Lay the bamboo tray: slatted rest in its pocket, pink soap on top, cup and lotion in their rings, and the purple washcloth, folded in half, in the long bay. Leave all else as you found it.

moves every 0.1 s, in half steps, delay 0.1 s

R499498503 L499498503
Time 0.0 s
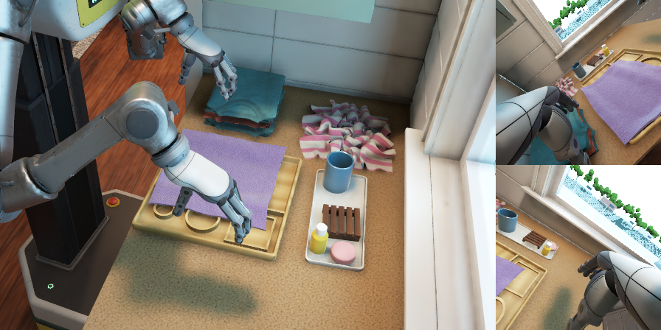C542 R490691425500600500594500466104t509490633i525612635m507613635r489613631e392686430 L481703540500600500406500534104t509510633i525388635m506387635r489387631e437713607

hold
Rr500489501
Rr499455493
Ri501500500r499437468
Rr500447443
Rr500476450
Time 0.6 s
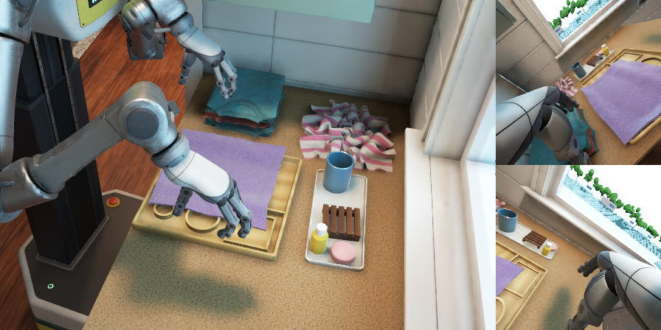C542 R490691424500600500594500466104t509490633i525612635m507613635r488567622e392686430 L481703540500600500406500534104t509510633i525388635m506387635r489387631e437713607

Rr501496473
hold
Rr501500498
hold
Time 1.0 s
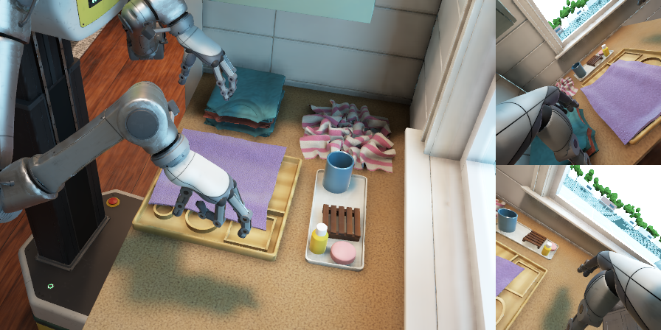C542 R490691424500600500594500466104t509490633i526612635m507613635r489543572e392686430 L481703540500600500406500534104t509510633i525388635m506387635r489387631e437713607

Lr499511501
Lr499545493
Li501500500r500563468
Lr501553444
Lr502524450
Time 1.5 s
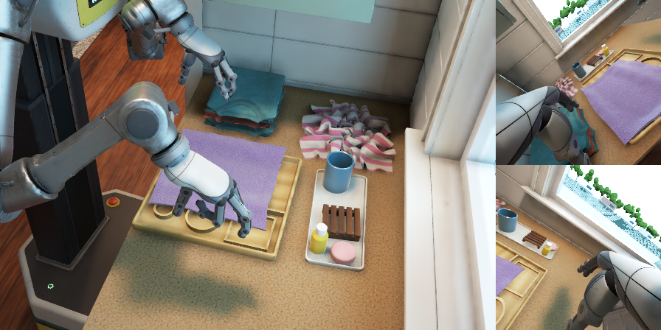C542 R490691424500600500594500466104t509490633i526612635m507613635r489543572e392686430 L481703540500600500406500534104t509510633i526388635m506387635r488452599e437713607

hold
Lr500500492
Lr500500498
R499502518500498500500
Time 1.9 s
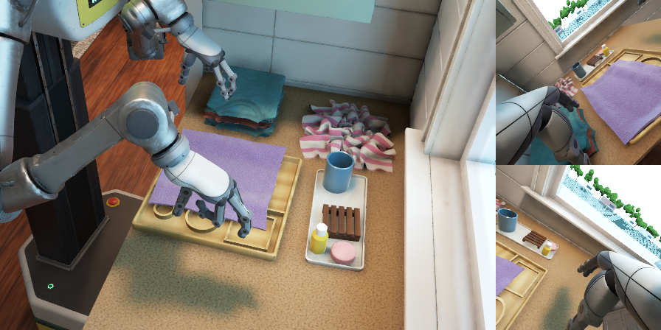C542 R490691424500600500594500466104t509490633i526612635m507613635r489543572e392686430 L481703540500600500406500534104t509510633i526388635m506387635r489457572e437713607

R499510539500496500500
R500522565499492498500
R501532589499488498500
R501538604500486500500
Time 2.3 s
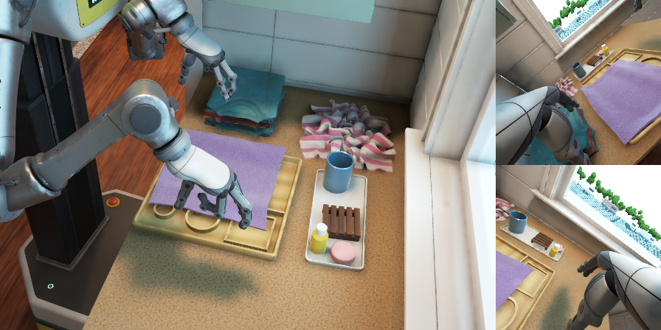C542 R491695436500600500596500471104t509490633i526612635m507613635r489543572e392690434 L481703540500600500406500534104t509510633i526388635m506387635r489457572e437713607

R501538608500486500500
R501538608499484498500
R501538608499484498500
R502538608502486499500
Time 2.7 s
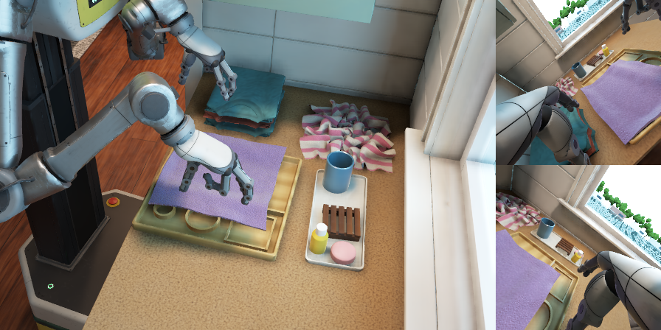C542 R491704458501600499598499481104t509490633i526612635m507613635r489543572e393697443 L481703540500600500406500534104t509510633i526388635m506387635r489457572e437713607

R502538608502486499500
R502542606500484500500 L499500503
R501548600500484500500
R500554581502488499500
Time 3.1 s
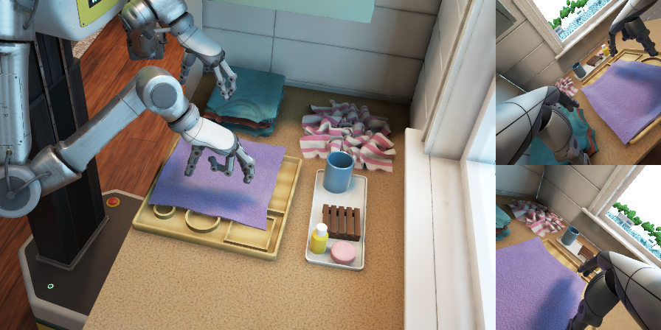C542 R492711477501600499600499491104t509490633i526612635m507613635r489543572e394702451 L481703540500600500406500534104t509510633i526388635m506387635r489457572e437713607

R500558556502492499500
R499558533
R498554516
R497546508
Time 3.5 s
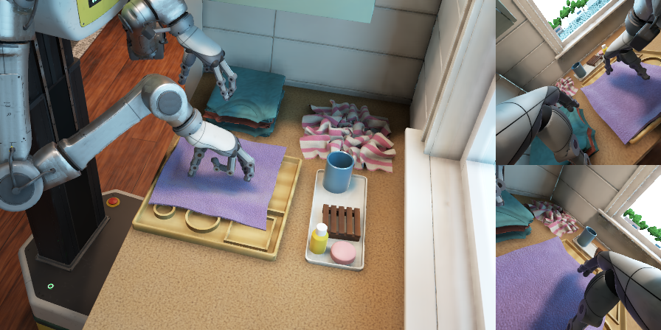C542 R492723487501600500600499495104t509490633i526612635m507613635r489543572e392705458 L481703540500600500406500534104t509510633i526388635m506387635r489457572e437713607

R499534503
R498520501
R498508501
hold
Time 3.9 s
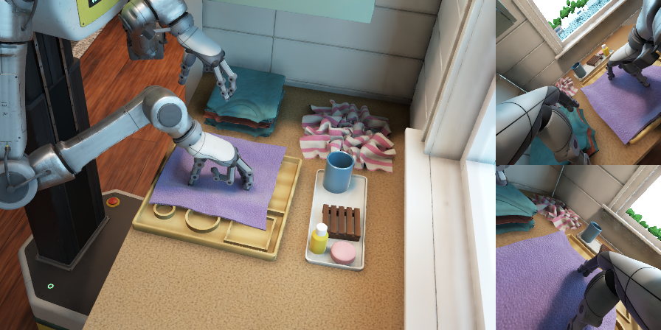C542 R492730487501600500600499495104t509490633i526612635m507613635r489543572e388706460 L481703540500600500406500534104t509510633i526388635m506387635r489457572e437713607

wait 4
R499498503
hold
hold
hold
R499500503
R499502503
hold
hold
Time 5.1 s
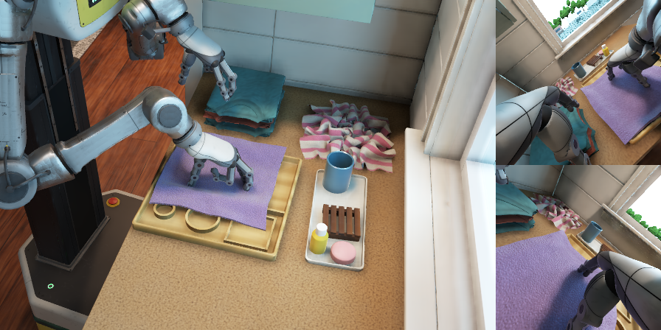C542 R492730487502600500600498495104t509490633i526612635m506613635r489543572e388706461 L481703540500600500406500534104t509510633i526388635m506387635r489457572e437713607

hold
R506502519m501500500
R513500536
R518500547
R519500550
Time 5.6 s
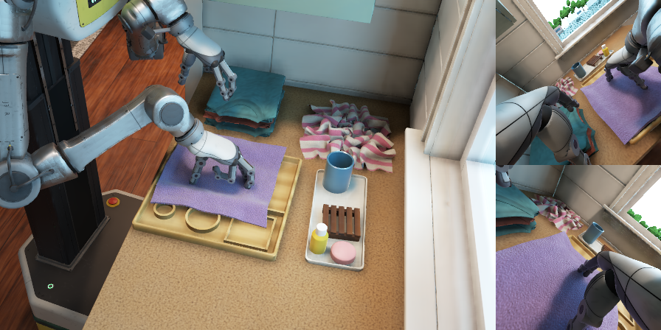C542 R494730490502600500600498495104t509489633i526612635m506612635r489543572e390707463 L481703540500600500406500534104t509510633i526388635m506387635r489457572e437713607

R521500550
R520500548t500502501
R519500544
R516496539
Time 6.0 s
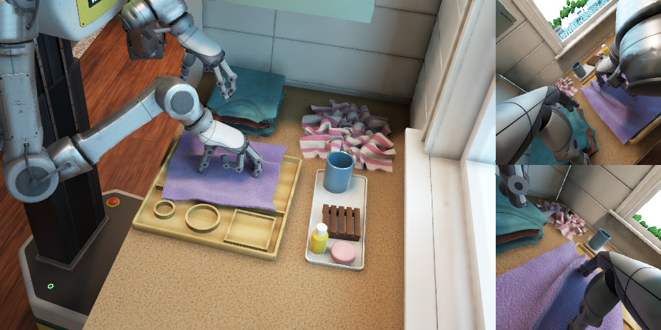C542 R498730501501600500600499495104t509489633i526612635m506612635r489543572e397710471 L481703540500600500406500534104t509510633i526388635m506387635r489457572e437713607

R509478527m502502500
R504454509t500502501i500498501m501498500
R510432493t500503501i500497501m499500500
R524426481t500515503i499492502m499492501r500500498
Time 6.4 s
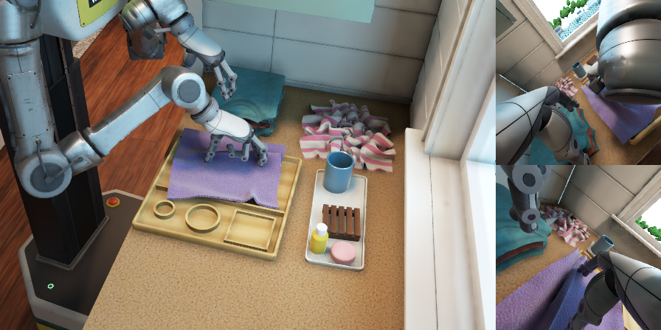C542 R501724505502600500600498495104t509491633i526611635m508612635r489543572e404710473 L481703541500600500406500534104t509510633i526388635m506387635r489457572e437713607

R552444463500502500500t500499500i500501500m499499500r500500499e570484475
R573470447498504501500t500499499i500500499m500498500r500500501
R585488435498504501500t499510501i500497501m500495500r500500499
R587494434500504500500t500498500i500501500m500499500r500500501
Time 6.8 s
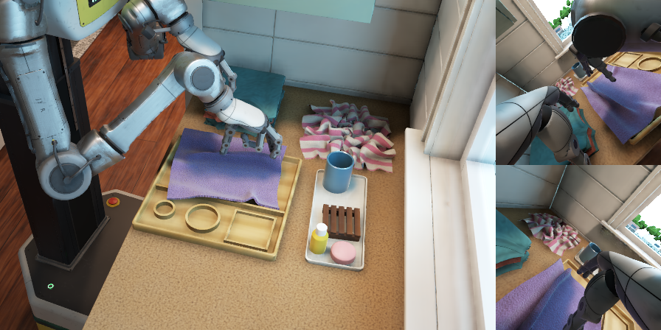C542 R510715498501600500600499494098t509494634i525608636m507609636r489543571e414707469 L481703540500600500406500534104t509510633i526388635m506387635r489457572e437713607

R587496434t499499500i500499500m500499500
R587496434499504498500t499507501i500493501m500494500r500501498
R587498434499504498500t500497499i500502499m500502500r500501500
R587498434499504498500t499500500i500502500m500501500
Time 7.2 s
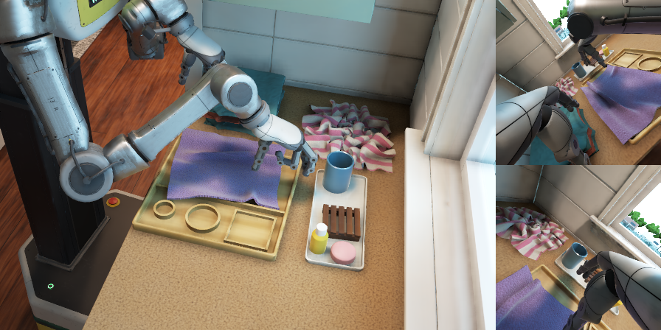C542 R528715484500600500600500492091t510498635i525605637m507605636r489543571e428702463 L481703540500600500406500534104t509510633i526388635m506387635r489457572e437713607

R587498434499504498500t499492497i500505498m500505499r500499502
R587496434499504498500i500501499
R584498438499504498500t500497499m500502500
R578500443
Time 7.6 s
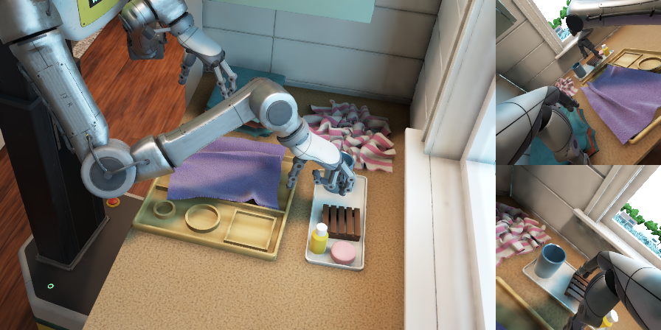C542 R547714470499600500599501489094t510496634i525605637m507607635r489543572e441694459 L481703540500600500406500534104t509510633i526388635m506387635r489457572e437713607

R554508459
R531516476498502496500
R511514491
R502506499
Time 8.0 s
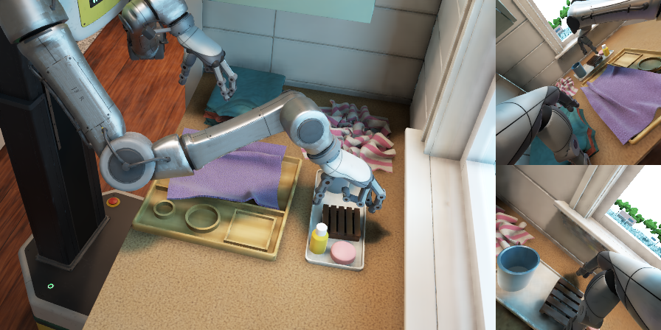C542 R559717461500600500599500488096t509494634i525604637m507608635r489543572e449688457 L481703540500600500406500534104t509510633i526388635m506387635r489457572e437713607

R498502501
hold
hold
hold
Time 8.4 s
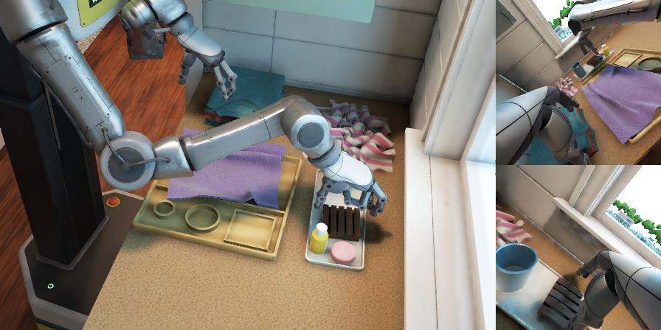C542 R559717461501600500599499488096t509494634i525604637m507608635r489543572e449688457 L481703540500600500406500534104t509510633i526388635m506387635r489457572e437713607

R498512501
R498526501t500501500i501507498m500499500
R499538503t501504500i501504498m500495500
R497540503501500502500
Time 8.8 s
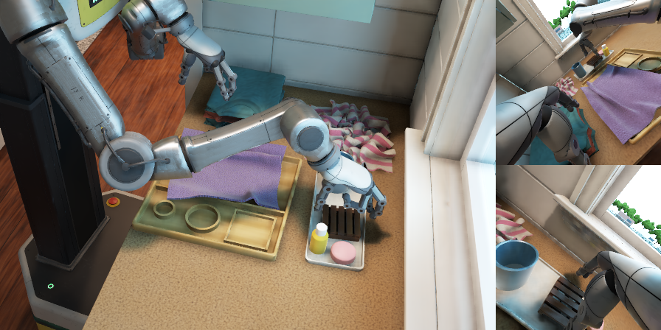C542 R559720460501600500599499488096t509494634i525604637m507608636r489543572e449689458 L481703540500600500406500534104t509510633i526388635m506387635r489457572e437713607

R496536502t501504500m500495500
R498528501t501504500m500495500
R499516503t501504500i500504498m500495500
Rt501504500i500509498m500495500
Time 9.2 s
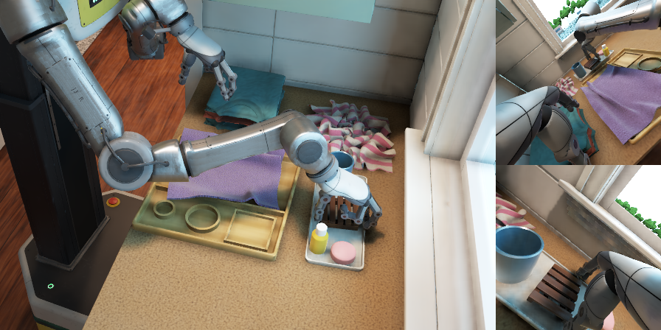C542 R559728460499600500599501488087t510500634i526603637m507602635r489543572e448690459 L481703540500600500406500534104t509510633i526388635m506387635r489457572e437713607

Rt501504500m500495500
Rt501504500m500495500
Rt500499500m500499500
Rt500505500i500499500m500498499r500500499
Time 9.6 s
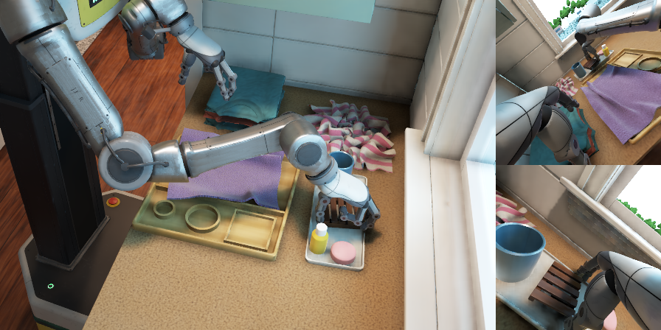C542 R559729461500600500599500488082t511505634i525610636m507596635r489543572e448690460 L481703540500600500406500534104t509510633i526388635m506387635r489457572e437713607

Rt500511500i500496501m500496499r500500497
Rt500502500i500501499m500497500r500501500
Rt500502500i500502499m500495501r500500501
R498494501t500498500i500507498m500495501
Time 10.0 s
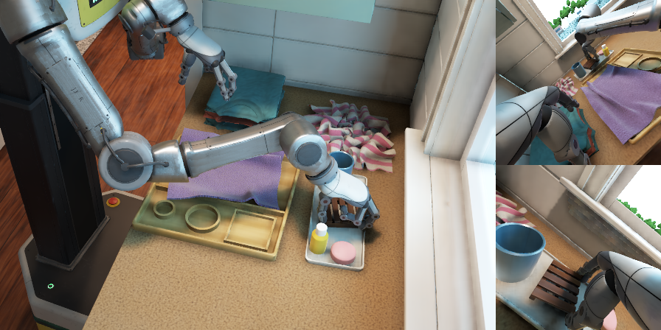C542 R559729461500600500599500488073t512509634i525605637m507592635r489544570e448690460 L481703540500600500406500534104t509510633i526388635m506387635r489457572e437713607

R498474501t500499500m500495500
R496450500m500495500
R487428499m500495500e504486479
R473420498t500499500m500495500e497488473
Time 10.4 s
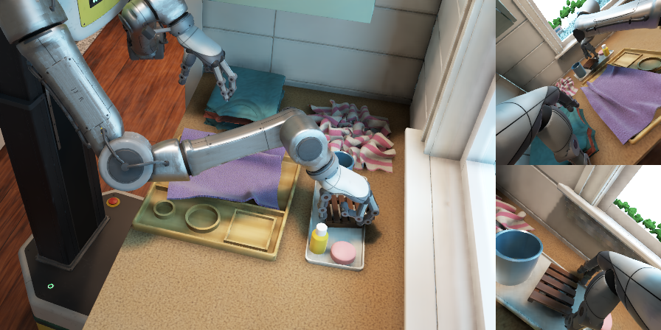C542 R559724461500600500599500488074t512508634i525611635m506586635r489543572e448689459 L481703540500600500406500534104t509510633i526388635m506387635r489457572e437713607

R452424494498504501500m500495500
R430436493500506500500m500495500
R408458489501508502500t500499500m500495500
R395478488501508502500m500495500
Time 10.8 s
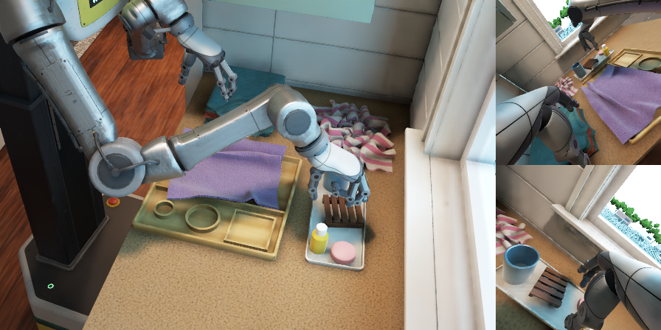C542 R551709459501600500599499485072t511507634i525611635m506580635r489543572e443690454 L481704540500600500406500534104t509510633i526388635m506387635r489457572e437713607

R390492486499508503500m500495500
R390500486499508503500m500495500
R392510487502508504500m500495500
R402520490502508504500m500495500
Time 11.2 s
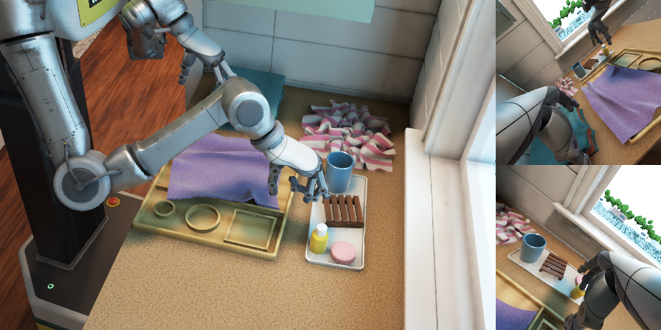C542 R529706457501600499598499480069t511507634i525611635m506573636r489543572e427696451 L481703540500600500406500534104t509510633i526388635m506387635r489457572e437713607

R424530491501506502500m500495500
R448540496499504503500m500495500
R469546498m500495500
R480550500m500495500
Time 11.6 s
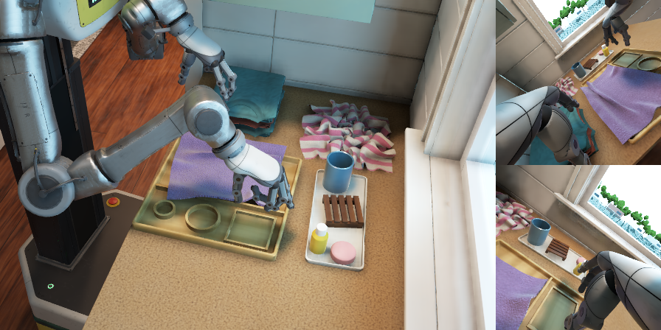C542 R513712455501600500597499475066t511507634i525611635m506567636r489543572e411701452 L481703540500600500406500534104t509510633i526388635m506387635r489457572e437713607

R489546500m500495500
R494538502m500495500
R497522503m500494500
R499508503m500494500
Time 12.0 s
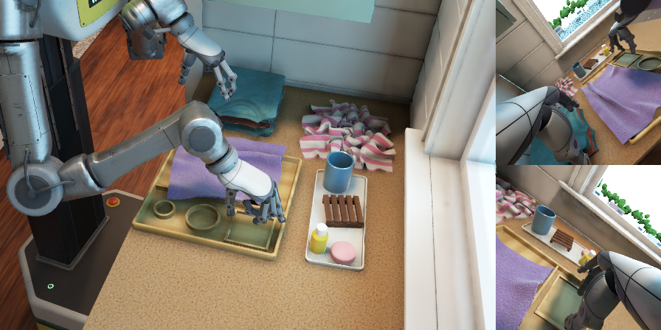C542 R511722455500600500597500475063t511507634i525611635m506560636r489543572e405703454 L481703540500600500406500534104t509510633i526388635m506387635r489457572e437713607

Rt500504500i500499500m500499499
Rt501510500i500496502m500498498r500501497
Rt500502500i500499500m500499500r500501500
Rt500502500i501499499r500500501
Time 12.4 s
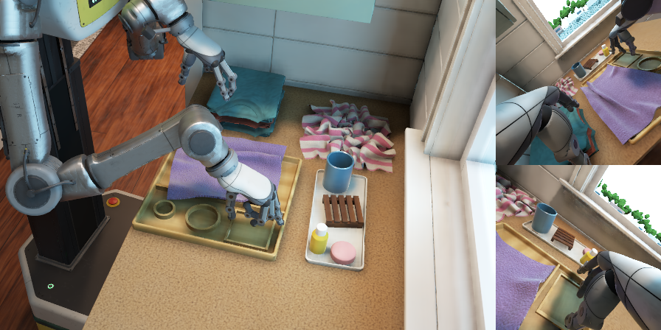C542 R511723455500600500597500475053t512513634i525607636m506556634r489544570e405703454 L481703540500600500406500534104t509510633i526388635m506387635r489457572e437713607

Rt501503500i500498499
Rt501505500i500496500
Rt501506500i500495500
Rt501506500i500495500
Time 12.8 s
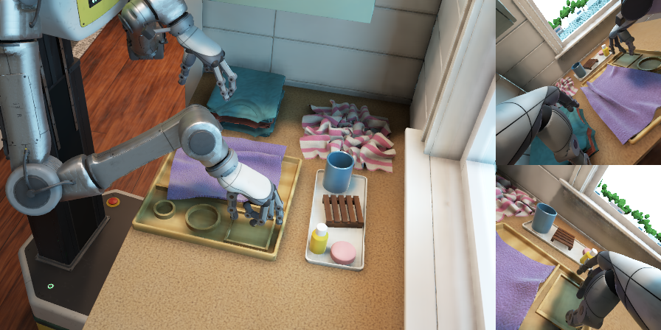C542 R511723455500600500597500475049t513515634i525605635m506555635r489543572e405703454 L481703540500600500406500534104t509510633i526388635m506387635r489457572e437713607

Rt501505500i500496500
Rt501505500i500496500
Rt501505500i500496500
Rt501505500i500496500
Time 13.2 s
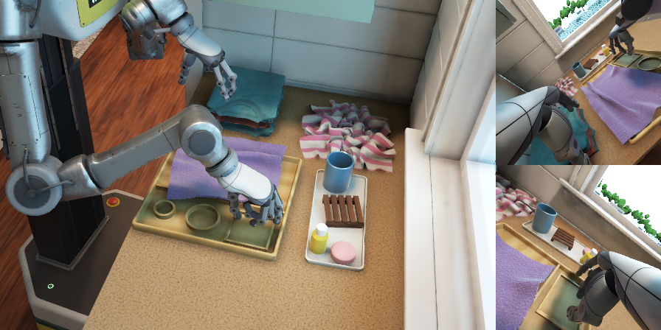C542 R511723455500600500597500475040t514521634i525599636m506555635r489543572e405703454 L481703540500600500406500534104t509510633i526388635m506387635r489457572e437713607

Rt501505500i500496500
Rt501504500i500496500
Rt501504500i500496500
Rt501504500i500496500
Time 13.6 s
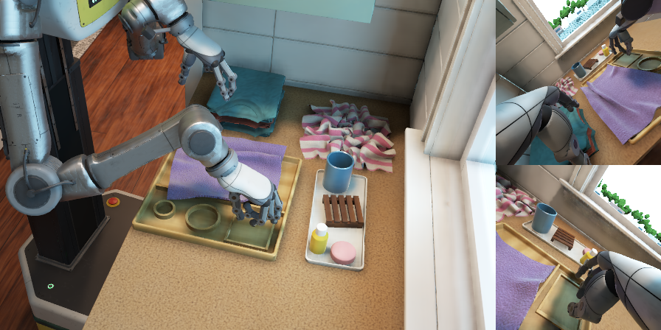C542 R511723455500600500597500475031t515527634i525593636m506555635r489543572e405703454 L481703540500600500406500534104t509510633i526388635m506387635r489457572e437713607

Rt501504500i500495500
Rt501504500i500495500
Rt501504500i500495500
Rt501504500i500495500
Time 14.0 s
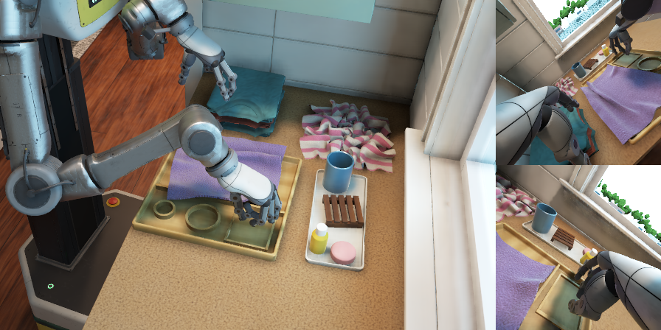C542 R511723455500600500597500475023t516532634i525588636m506555635r489543572e405703454 L481703540500600500406500534104t509510633i526388635m506387635r489457572e437713607

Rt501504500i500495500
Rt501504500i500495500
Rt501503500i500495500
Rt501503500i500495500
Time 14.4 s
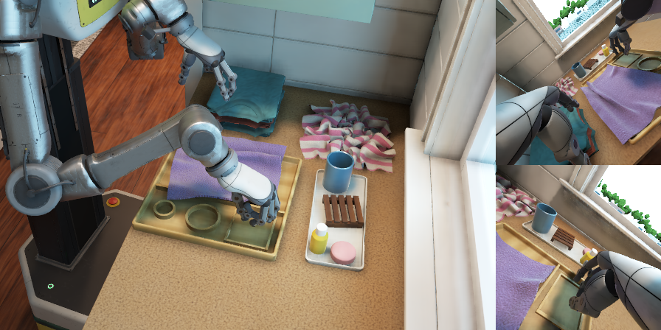C542 R511723455500600500597500475015t516537634i525581636m506555635r489543572e405703454 L481703540500600500406500534104t509510633i526388635m506387635r489457572e437713607

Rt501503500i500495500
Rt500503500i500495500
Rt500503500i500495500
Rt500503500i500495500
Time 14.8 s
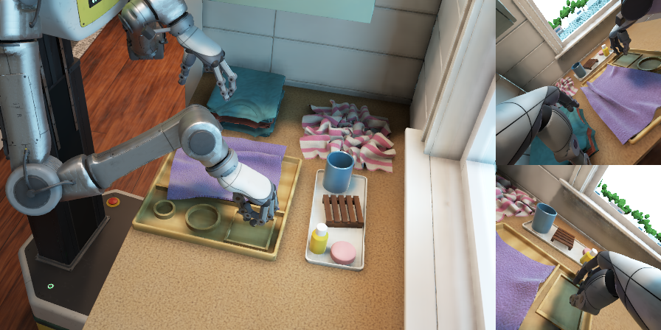C542 R511723455500600500597500475009t517540634i525576636m506555635r489543572e405703454 L481703540500600500406500534104t509510633i526388635m506387635r489457572e437713607

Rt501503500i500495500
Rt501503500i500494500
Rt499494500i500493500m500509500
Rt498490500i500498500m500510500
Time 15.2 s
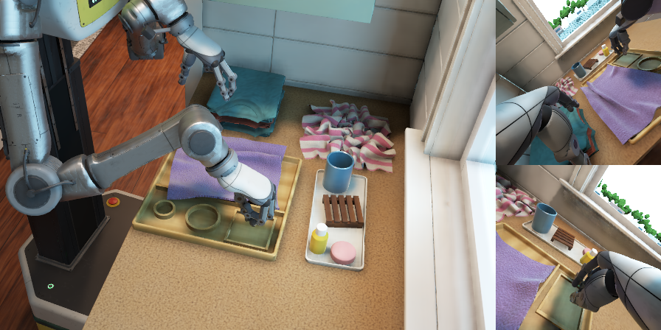C542 R511723455500600500597500475002t517544634i525569636m506555636r489543572e405703454 L481703540500600500406500534104t509510633i526388635m506387635r489457572e437713607

Rt498487500i500504500m500510500
Rt498488500i500508500m500511500
Rt498489500i500510500m500512500
Rt498489500i500511500m500512500
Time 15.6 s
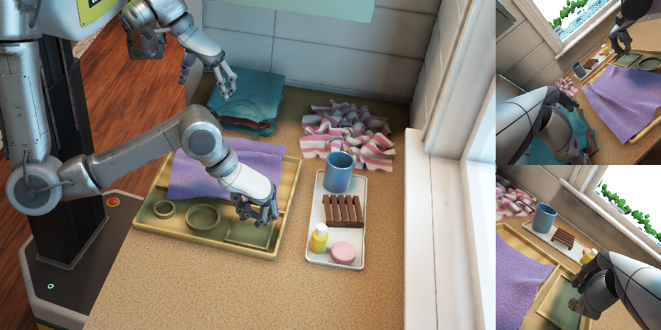C542 R511723455500600500597500475025t515529634i525572636m506570635r489543572e405703454 L481703540500600500406500534104t509510633i526388635m506387635r489457572e437713607

Rt498489500i500511500m500513500
Rt498489500i500511500m500512500
Rt498489500i500511500m500512500
Rt498489500i500511500m500511500
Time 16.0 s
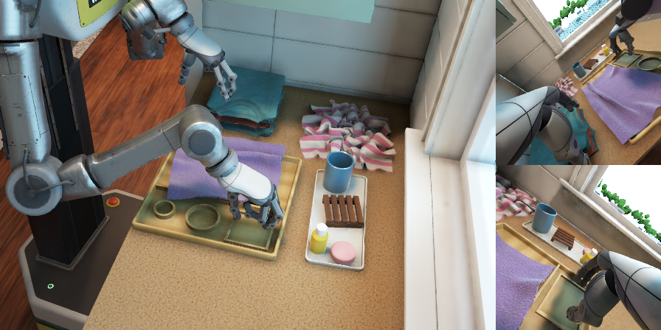C542 R511723455500600500597500475054t513516634i525586636m506586635r489543572e405703454 L481703540500600500406500534104t509510633i526388635m506387635r489457572e437713607

Rt498489500i500511500m500511500
Rt498489500i500511500m500511500
Rt498489500i500510500m500511500
R502484504t498490499i500507500m500511500
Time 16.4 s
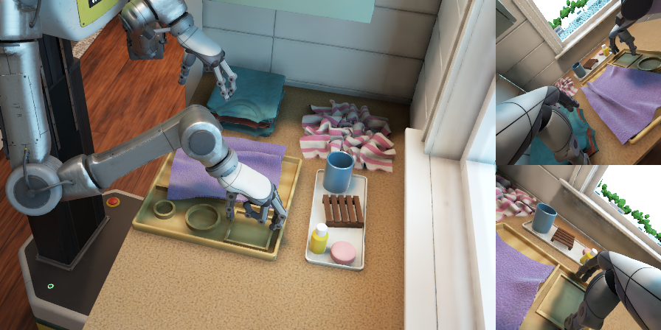C542 R511723455500600500597500475082t511502634i525601636m507600636r489543572e405703454 L481703540500600500406500534104t509510633i526388635m506387635r489457572e437713607

R509464505t499496500m500503500
R533456512500496500500t500497500i500503500m500503500
R561458520500490500500t500499500
R582474528500488500500
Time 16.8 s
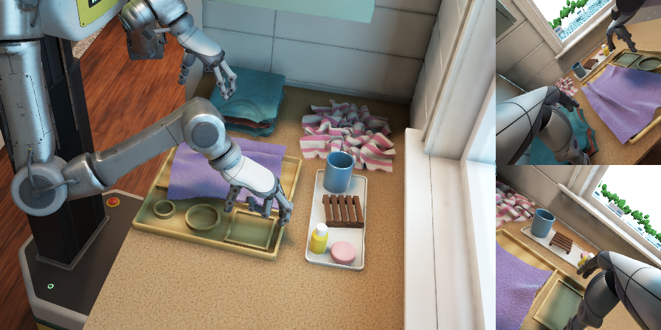C542 R513718455500600500597500476096t509495634i525606636m507606636r489543572e409702453 L481703540500600500406500534104t509510633i526388635m506387635r489457572e437713607

R591488531500486500500
R595496534499486498500
R597496533501486497500
R596496531501486497500
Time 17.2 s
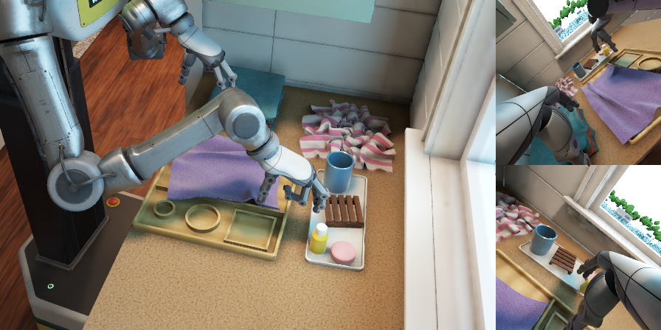C542 R534715462499600500599501486098t509494634i525608636m507608636r489543572e432696454 L481703540500600500406500534104t509510633i526388635m506387635r489457572e437713607

R594496532501486497500
R591496531499488498500
R584498529499488498500
R561506522498490496500
